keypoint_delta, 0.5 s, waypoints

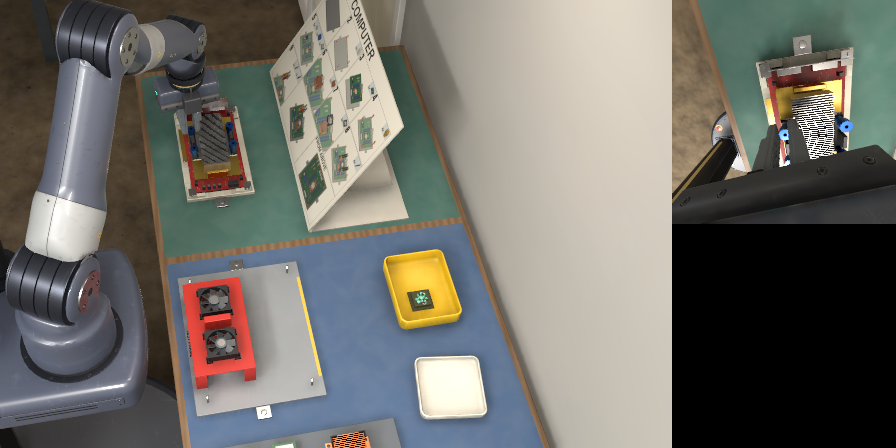R -199 1391 1258, 0 100 0, 94 0 35, 13. Base. Camera 2269, 5 80 60, 100 -6 0

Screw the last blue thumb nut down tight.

R505500498510500532491499470
